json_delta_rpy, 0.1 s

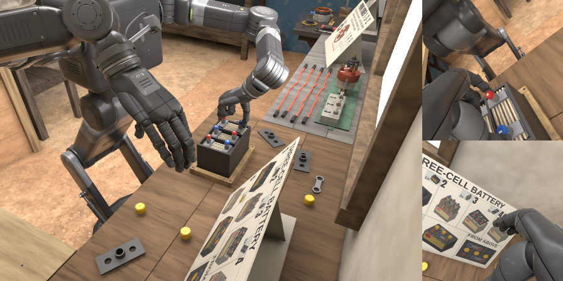R 472 -290 340, 0 0 -100, 100 0 0, 96, tips 15 -12 123, 21 106 124, 4 106 125, -13 107 122, -28 104 102. L 371 114 137, -1 0 -100, 99 13 -1, 45, tips 16 -7 125, 15 -88 125, 6 -45 63, -10 -43 56, -22 -42 51. Base. Camera 780 -587 671, -46 65 -61, 81 58 2

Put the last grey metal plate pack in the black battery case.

{"left": {"position": {"x": -0.7, "y": 0.7, "z": -3.0}, "grip": 0.31}}
